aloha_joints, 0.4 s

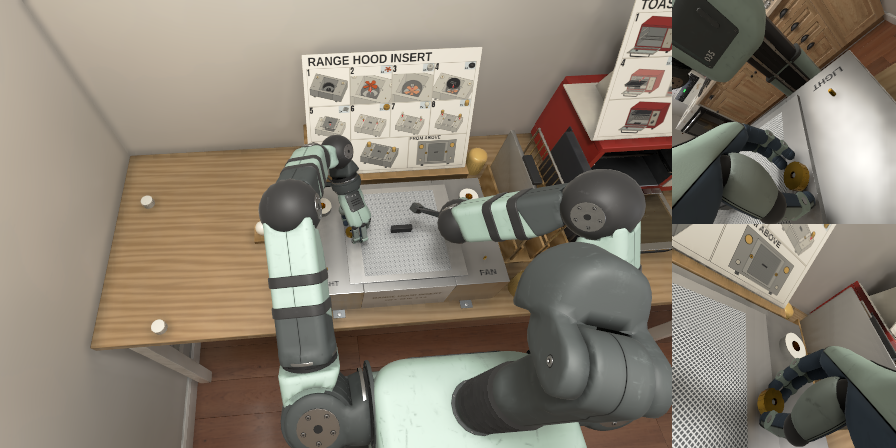R joints 144 -6 38 119 54 -9 56, 465 -127 142, 0 0 -100, 74 -67 0, 16, tips 10 21 104, 19 51 105, 5 50 105, -8 37 47. L joints 126 5 12 78 -33 -80 -117, 462 117 144, -1 0 -100, 91 42 -1, 36, tips 13 -15 104, 20 -64 106, 5 -63 105, -9 -34 53. Torso joints 741. Base. Camera 23 198 975, 48 -5 -87, -8 -100 1
[2.190, 0.094, 0.213, 1.354, -0.583, -1.393, -2.040, 0.44, 0.013, -0.015, 0.104, 0.020, -0.064, 0.106, 0.005, -0.063, 0.105, -0.009, -0.034, 0.053, 2.510, -0.103, 0.659, 2.069, 0.939, -0.158, 0.983, 0.20, 0.010, 0.021, 0.104, 0.019, 0.051, 0.105, 0.005, 0.050, 0.105, -0.008, 0.037, 0.047, 0.741, 0.000, 0.000, 0.000]

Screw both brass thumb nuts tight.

[2.231, 0.177, 0.229, 1.453, -0.515, -1.240, -1.892, 0.29, 0.013, -0.021, 0.104, 0.020, -0.058, 0.105, 0.005, -0.057, 0.105, -0.009, -0.034, 0.056, 2.508, -0.105, 0.659, 2.063, 0.941, -0.164, 0.984, 0.02, 0.023, 0.047, 0.094, 0.017, 0.039, 0.100, 0.005, 0.039, 0.099, -0.008, 0.037, 0.047, 0.741, 0.000, 0.000, 0.000]
